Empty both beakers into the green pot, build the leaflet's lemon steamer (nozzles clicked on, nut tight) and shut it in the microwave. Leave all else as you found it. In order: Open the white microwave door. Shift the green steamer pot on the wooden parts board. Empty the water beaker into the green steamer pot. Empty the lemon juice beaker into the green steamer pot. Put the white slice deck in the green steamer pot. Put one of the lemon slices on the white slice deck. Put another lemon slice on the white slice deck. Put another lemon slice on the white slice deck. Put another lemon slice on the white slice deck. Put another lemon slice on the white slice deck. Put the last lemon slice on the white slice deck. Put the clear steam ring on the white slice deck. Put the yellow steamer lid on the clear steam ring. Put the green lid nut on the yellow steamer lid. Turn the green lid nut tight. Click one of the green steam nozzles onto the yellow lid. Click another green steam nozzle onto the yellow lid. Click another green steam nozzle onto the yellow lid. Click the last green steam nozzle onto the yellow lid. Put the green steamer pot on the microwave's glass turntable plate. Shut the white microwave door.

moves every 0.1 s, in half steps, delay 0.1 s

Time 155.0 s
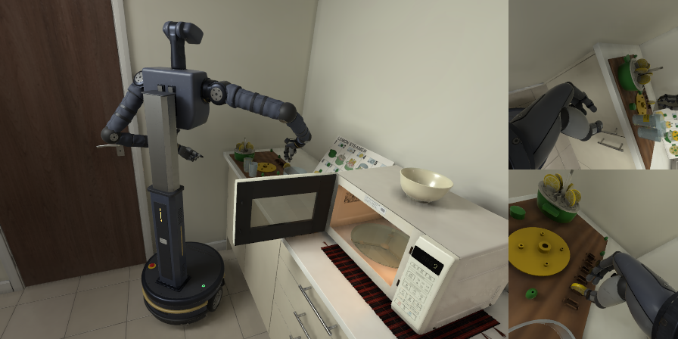C525 R565660634496599510462490592014t515532625i524561625m506561626r490541566l479539560e544571553 L427666638591518464478447418010t515470624i515436625m506456574r490460566l478461559e322621583

R500512500
R498520501503502501500
R498524501504500503500
R498526501
R499522503
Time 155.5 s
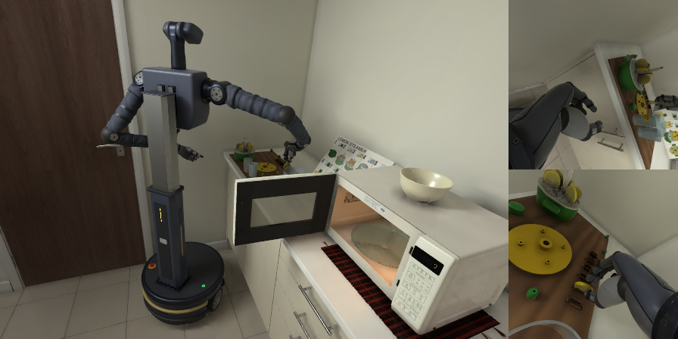C525 R565664634495599511463488592014t515532625i524561625m506561626r490541566l479539560e543575553 L427666638591518464478447418010t515470624i515436625m506456574r490460566l478461559e322621583

R498518501502502499500
R498510501
R500504500500500500500
hold
R500500500
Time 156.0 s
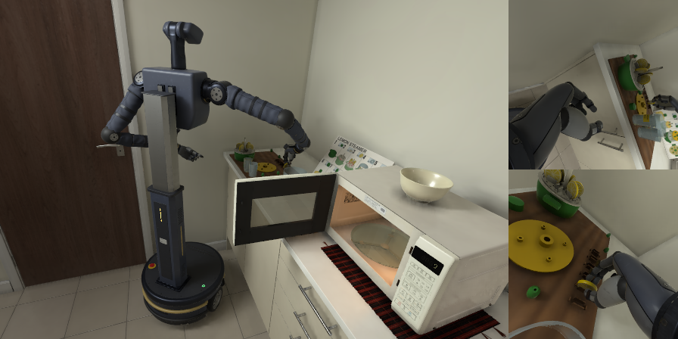C525 R565668634495599512464487592014t515532625i524561625m506561626r490541566l479539560e542579554 L427666638591518464478447418010t515470624i515436625m506456574r490460566l478461559e322621583

hold
Rt500504500i500497500m500496500
Rt500506500i500495500m500494500
Rt500506500i500495500
Rt500506500i500495500m500494500
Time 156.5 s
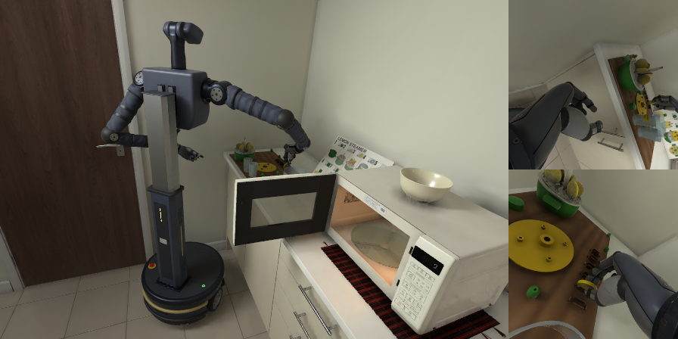C525 R565668634495599512464487592006t515536625i524558626m506557626r490541566l479539560e542579554 L427666638591518464478447418010t515470624i515436625m506456574r490460566l478461559e322621583

Rt500502499i500499500m500498499
Rt501506498i499498499m500497498r500500499l500500499
Rt501511496i499496498m499495497r500500497l501500497
Rt501513496i499495498m499494497
R500498500t501512496i499495498r500500497
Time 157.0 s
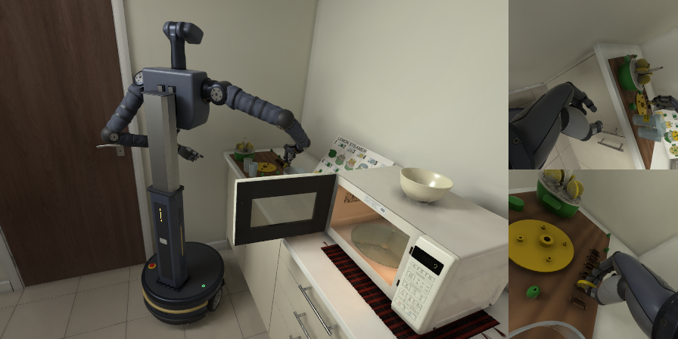C525 R565668634495599512464487592003t515538624i524556625m506556626r490541564l479539558e542579554 L427666638591518464478447418010t515470624i515436625m506456574r490460566l478461559e322621583

R500490500i499494498m500493497r500500497l501500497
R498480501
R485466506501490497500r500500497
R469452510502480495500r500501497l500500498
R450446517505466493500
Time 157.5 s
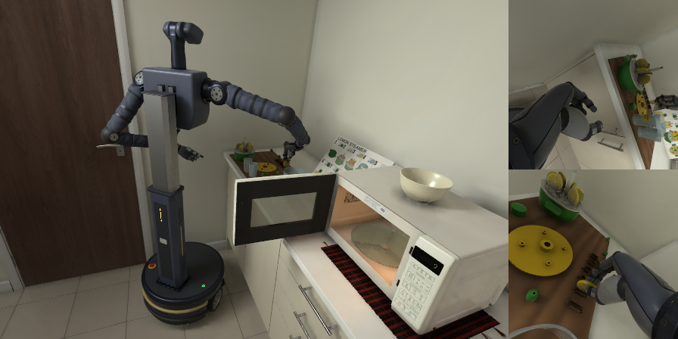C525 R562661635497599512457488589002t515539624i524556625m507556626r490540560l479539554e544573553 L427666638591518464478447418010t515470624i515436625m506456574r490460566l478461559e322621583

R434446524506454490500
R425448529507448487500r500501498l500501498
R423448530507444487500
R422452528508444489500
R422458528508446489500r500501498l500501499
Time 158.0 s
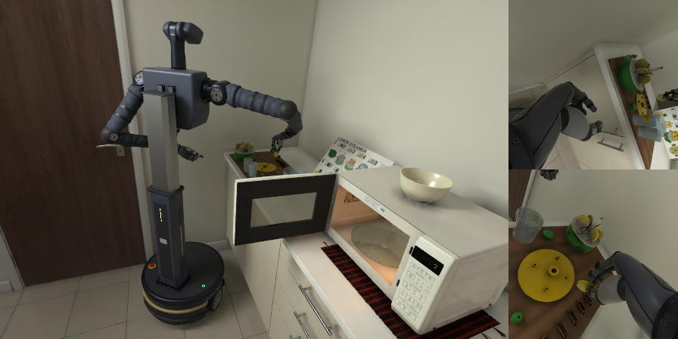C525 R545648642501599517422490562002t515539624i524556625m507556626r490542557l479540552e544569554 L427666638591518464478447418010t515470624i515436625m506456574r490460566l478461559e322621583

R422470528509446491500
R424484527512446493500e498546530
R425498529513446495500
R425506529514446497500
R424512527515446499500
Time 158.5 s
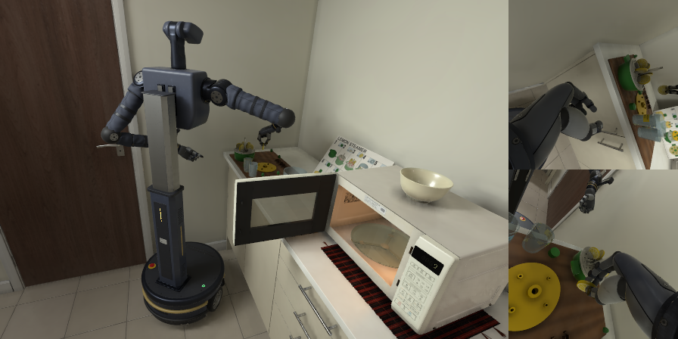C525 R524643650497596527401493515002t515539624i524556625m507556626r490543556l478541551e544579560 L427666638591518464478447418010t515470624i515436625m506456574r490460566l478461559e322621583

R425512529515446499500
R426510528512446498500
R430508526512448498500
R446508522511460499500
R465506514506474499500
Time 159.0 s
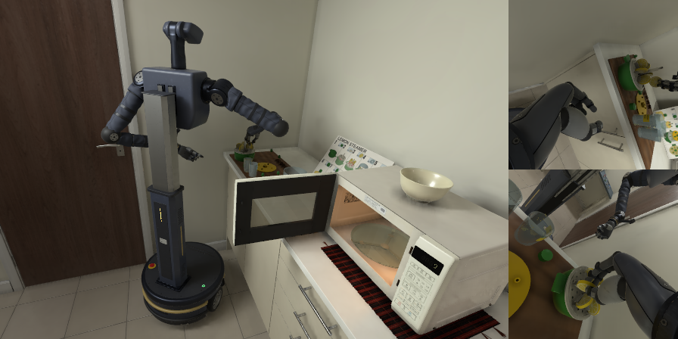C525 R504646658483592535406496465002t515539624i524556625m507556626r490543556l478541551e540595574 L427666639591518464478447418010t515470624i515436625m506456574r490460566l478461559e322621583

R482502505503488501500
hold
R500500500500500500500
R500500500
hold
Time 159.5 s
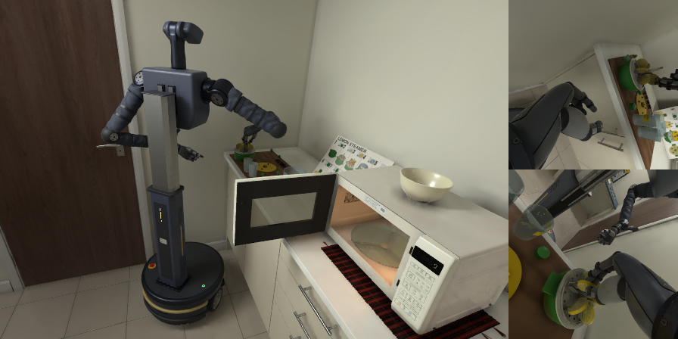C525 R500646659481592535410497458002t515539624i524556625m507556626r490543556l478541551e538598579 L427666638591518464478447418010t515470624i515436625m506456574r490460566l478461559e322621583

R500504500502500499500
R501508502501500497500
R500512500
R498514501
R498516501
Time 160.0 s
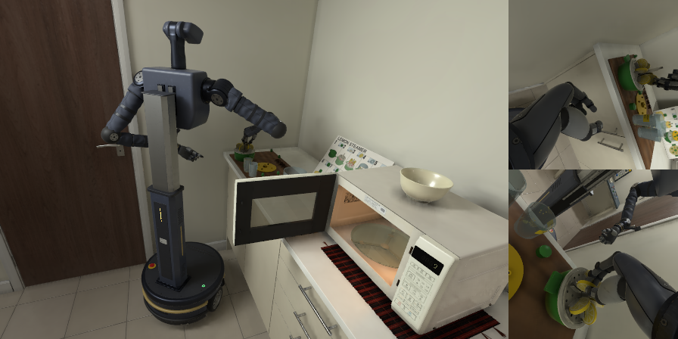C525 R500648659482592536409498458002t515539624i524556625m507556626r490543556l478541551e538598579 L427666638591518464478447418010t515470624i515436625m506456574r490460566l478461559e322621583

R500518500
R500516500
R500510500
R500506500
hold
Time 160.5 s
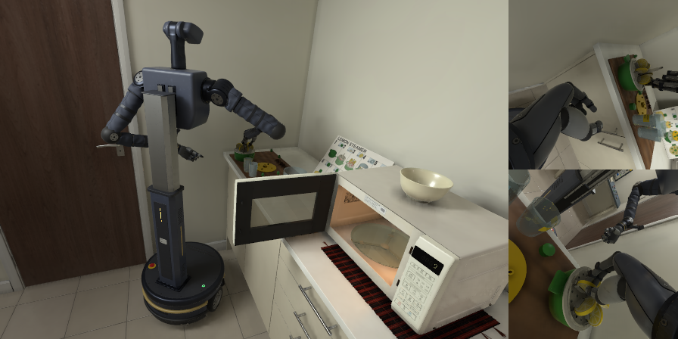C525 R500652660482592536409498458002t515539624i524556625m507556626r490543556l478541551e537600579 L427666638591518464478447418010t515470624i515436625m506456574r490460566l478461559e322621583

hold
Rt501509497i499496499m499495498l500501500
Rt500503499i500498499m500498499
Rt500499500i500501500m500501500l500499500
Rt500498500i500502500m500502500l500499500
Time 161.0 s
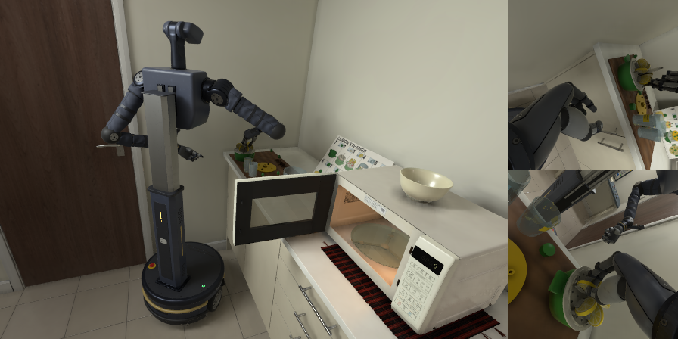C525 R500652659482592536409498458004t515537625i524556625m506556626r490543556l478541551e537600579 L427666638591518464478447418010t515470624i515436625m506456574r490460566l478461559e322621583

Rt500497500i500504500m500503500
Rt500496500i500504500m500504500
Rt500493500i500506500m500507500r500499502l501499503
Rr500498506
Rr500499505l501499506
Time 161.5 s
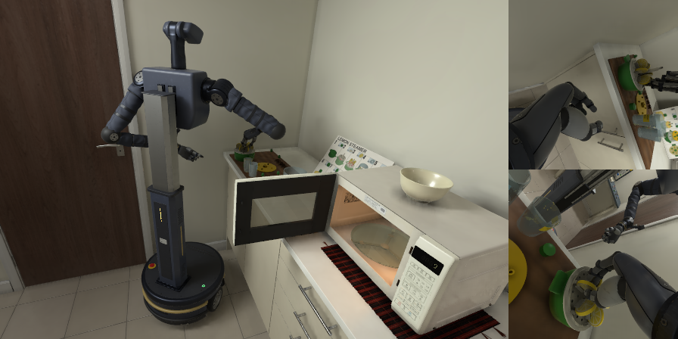C525 R500652659482592536409498458016t515532625i524562625m506562626r490542557l478540552e537600579 L427666638591518464478447418010t515470624i515436625m506456574r490460566l478461559e322621583

Rr500499503
R500498500r500499505
R500492500r500499505l500500502
R501484497l500500502
R510476485499502498500
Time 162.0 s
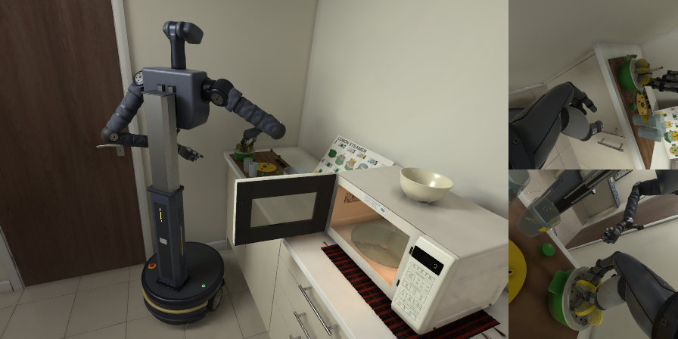C525 R500651659482592536409498458020t515529625i524564625m506565626r490540565l478539558e537600579 L427666639591518464478447418010t515470624i515436625m506456574r490460566l478461559e322621583

R523472472496504497500l501500502
R542476451493504495500e523452458
R557484433491506491500
R564488425488506490500
R567488421488506490500
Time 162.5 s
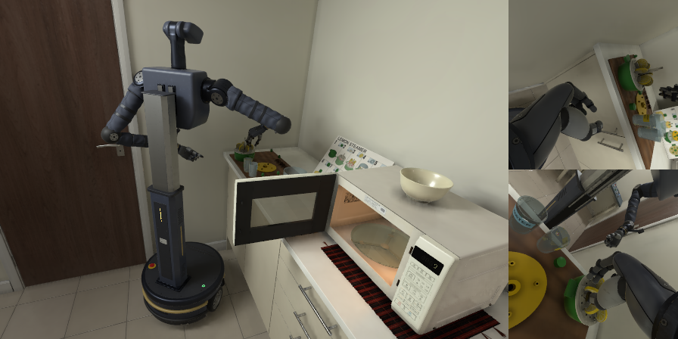C525 R511645647488594531408501462020t515529625i524564625m506565626r490540566l479539560e542590570 L427666639591518464478447418010t515470624i515436625m506456574r490460566l478461559e322621583

R567488421488508490500
R565492422486508491500
R564498425486506491500
R565508427488506490500
R563520428488506490500
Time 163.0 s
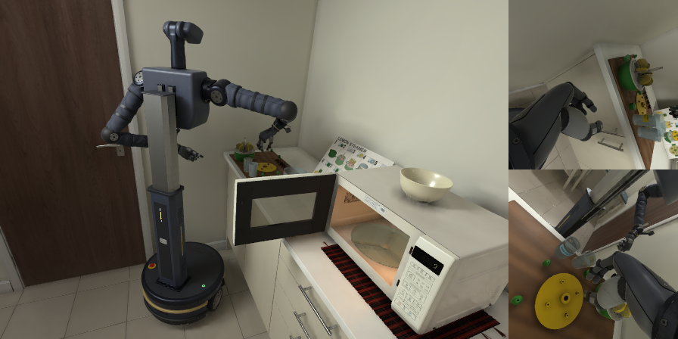C525 R531644623499598520405505468020t515529625i524564625m506565626r490540566l479539560e545565554 L427666638591518464478447418010t515470624i515436625m506456574r490460566l478461559e322621583

R563530426486506491500
R564536425486506491500
R565538427486506491500
R562538429489506492500
R556536431489506492500
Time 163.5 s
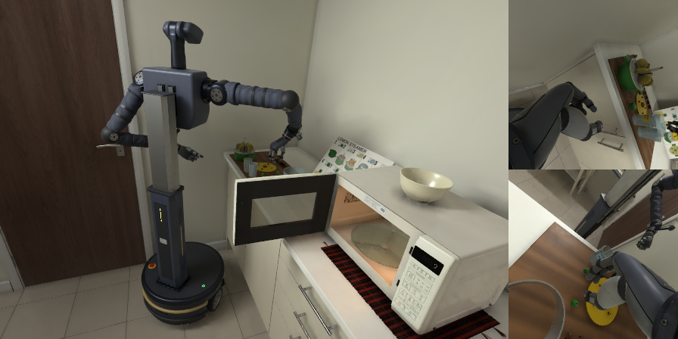C525 R548654603507599508404509473020t515529625i524564625m506565626r490540566l479539560e545557552 L427666638591518464478447418010t515470624i515436625m506456574r490460566l478461559e322621583

R544526447490504494500
R531518465493504495500
R516510483
hold
hold
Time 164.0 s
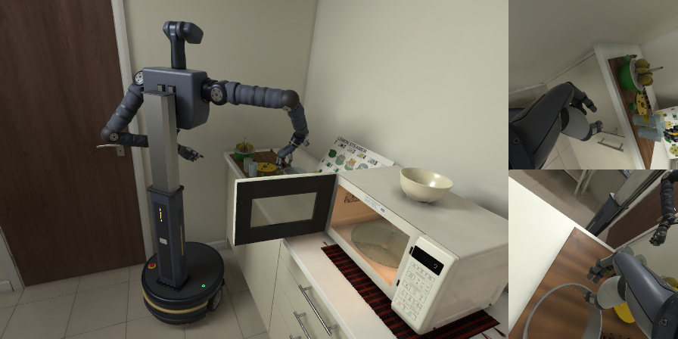C525 R556658594510599503404511475020t515529625i524564625m506565626r490540566l479539560e545557552 L427666638591518464478447418010t515470624i515436625m506456574r490460566l478461559e322621583

R498504501
R498510501
R501518502
R501524502
R501526502
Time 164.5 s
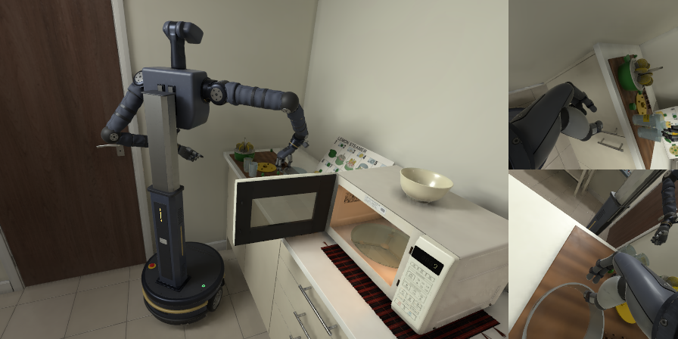C525 R556661594510599502404511475020t515529625i524564625m506565626r490540566l479539560e545559552 L427666638591518464478447418010t515470624i515436625m506456574r490460566l478461559e322621583

R501524502
R503516501
R500510500
R500504500
hold
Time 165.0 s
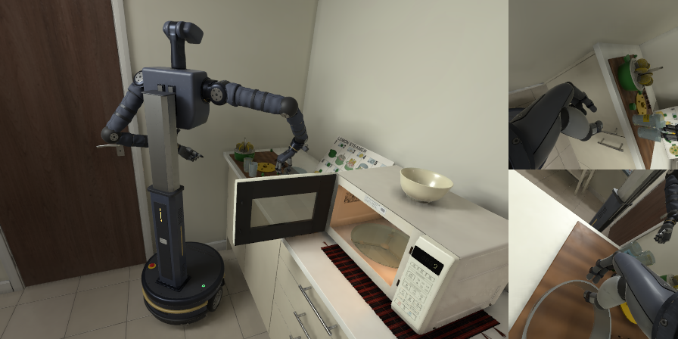C525 R556666594510599503404511475020t515529625i524564625m506565626r490540566l479539560e545564553 L427666638591518464478447418010t515470624i515436625m506456574r490460566l478461559e322621583

hold
Rt500505500i500496500m500495500
Rt500506500i500495500m500494500
Ri500495500m500494500
Rt500505500i499494500m500494500
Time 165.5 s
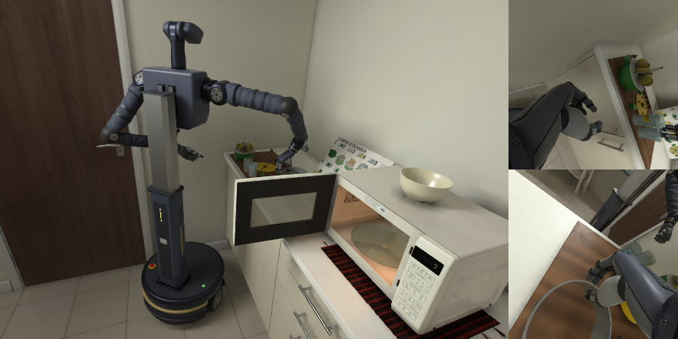C525 R556666594510599503404511475012t515534625i524560625m506560626r490540566l479539560e545565553 L427666638591518464478447418010t515470624i515436625m506456574r490460566l478461559e322621583

Rt500505500i499495500m500494500
Rt500505500i500494500m500494500
Rt500505500i500494500m500495499
Rt500502500i500499500m500498499
Rt502515494i498494497m499492496r500500499l500500498
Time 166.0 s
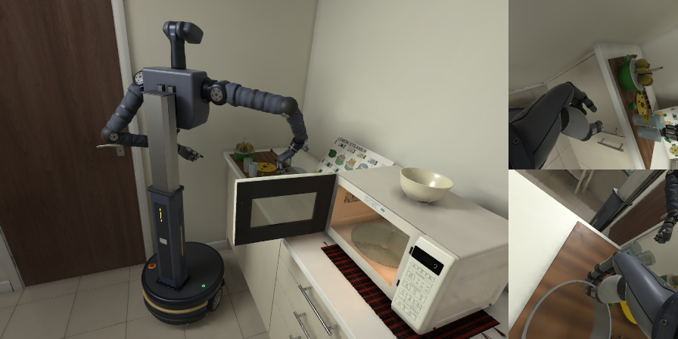C525 R556666594510599502404511475000t515538625i524553626m507554626r490540566l479539560e545564553 L427666638591518464478447418010t515470624i515436625m506456574r490460566l478461559e322621583

Rt504529486i497488493m499486492r500500497
Rt505536479i496483491m498482489l500500497
R500490500r500500497
R498478501t504535480i495482492m495481489r500500497l501500497
R490460507t505535481r500500497
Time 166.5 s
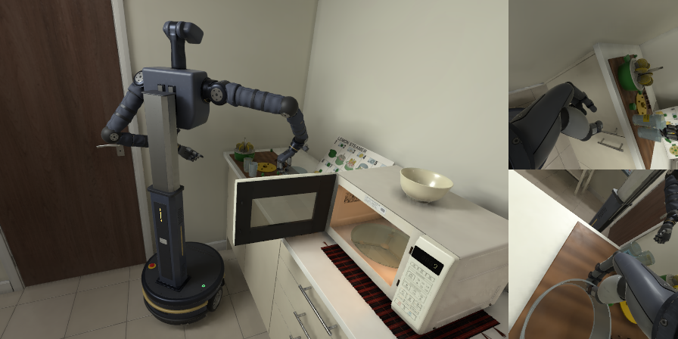C525 R556665594510599502404511475000t515541624i522553625m507553625r490540563l479539557e545564552 L427666638591518464478447418010t515470624i515436625m506456574r490460566l478461559e322621583

R480444518r500500497l501501498
R465434532i494484492r500500497l500500498
R449432545
R441432554t505536480r500501498l500500498
R437430556
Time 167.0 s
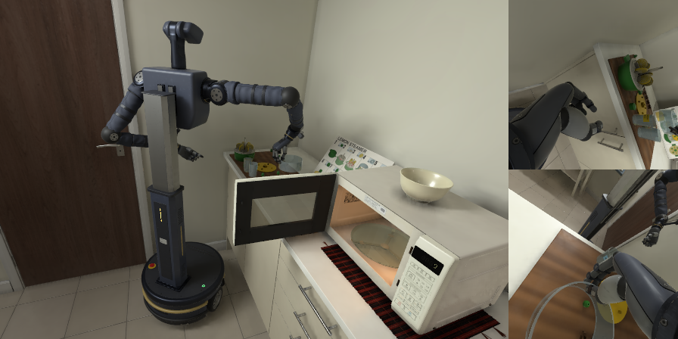C525 R547649602511599502404511475000t515540624i526551625m507553626r491540559l479539553e545553552 L427666638591518464478447418010t515470624i515436625m506456574r490460566l478461559e322621583

R437430556
R437432556r499501499l500501499
R437432556
R437432556
R436438559t506536480r500501499l500501499
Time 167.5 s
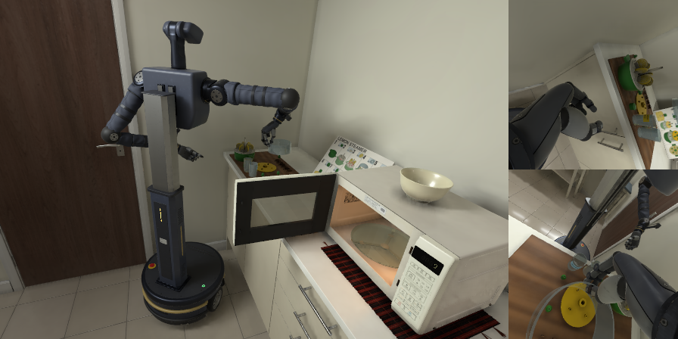C525 R530630618511599502404511475000t515540624i526551625m507553626r490541557l479541552e545555552 L427666638591518464478447418010t515470624i515436625m506456574r490460566l478461559e322621583

R434448563
R428466565e499604566
R426484569e494594582
R424496570
R421500569
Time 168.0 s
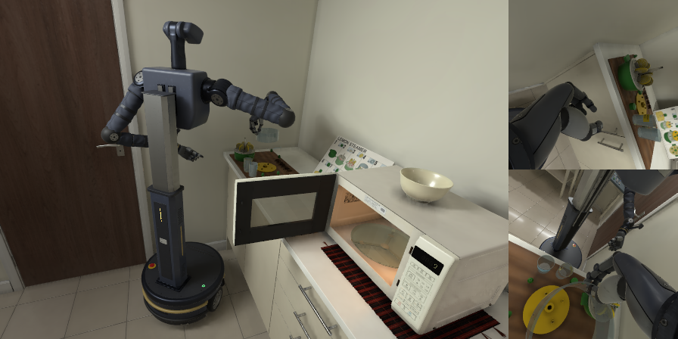C525 R511620636510599502404511475000t515540624i526551625m507553626r490542556l478541551e545580567 L427666638591518464478447418010t515470624i515436625m506456574r490460566l478461559e322621583

R421504569
R423510568e475538593
R426524565e476524583
R431540562e471528572
R435552557
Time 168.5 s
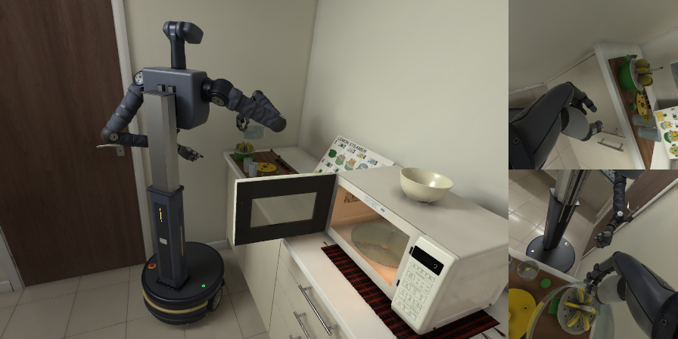C525 R491624654511599502404511475000t515540624i526551625m507553626r490542556l478541551e539594592 L427666639591518464478447418010t515470624i515436625m506456574r490460566l478461559e322621583

R441554552
R455542540
R471528527
R486514512i493484492r500501499
hold
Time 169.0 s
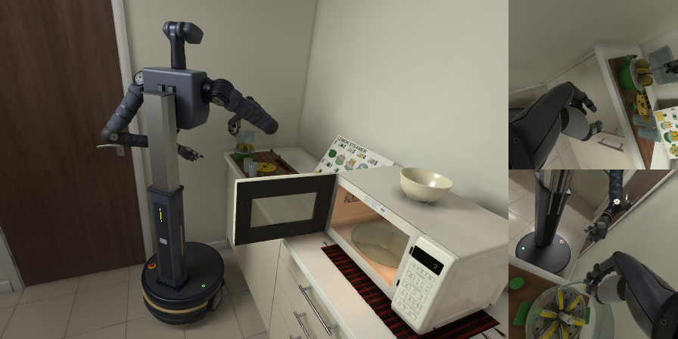C525 R479635666510599502404511475000t515540624i526551625m507553626r490542556l478541551e530602606 L427666639591518464478447418010t515470624i515436625m506456574r490460566l478461559e322621583

hold
hold
R501500497501500502500
R503504494503500505500
R505514493504500507500
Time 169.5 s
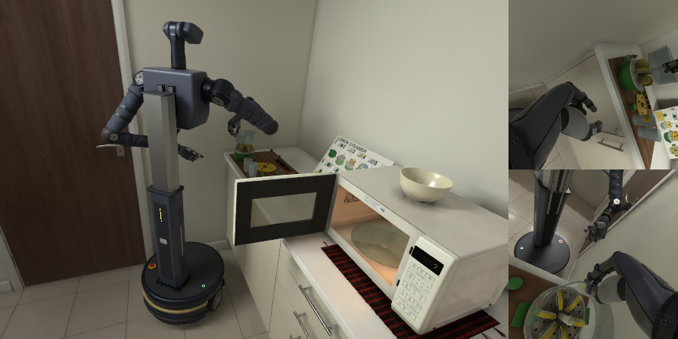C525 R479636665509600503404510475000t515540624i525551625m507553626r490543556l478541551e530602605 L427666639591518464478447418010t515470624i515436625m506456574r490460566l478461559e322621583

R505524493503500505500
R504532495
R501538497
R498538501
R498536501
